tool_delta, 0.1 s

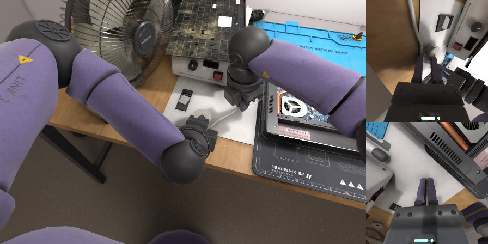R 141 377 295, 20 97 11, 51 -1 -86, 4. L 38 381 238, 22 64 74, 18 -77 61, 16. Camera 405, 0 84 55, 100 0 0

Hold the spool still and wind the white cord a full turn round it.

R499478499509505468501 L500499501501500500499
